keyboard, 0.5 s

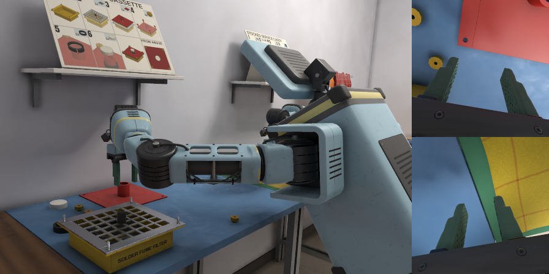R 294 320 1350, 1 100 0, 73 -1 68, 35. L -245 311 1060, 1 100 -1, 66 0 75, 56. Base. Camera 410, 1 15 99, 100 -4 0

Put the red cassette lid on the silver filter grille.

L> a21 f9 w80 z4
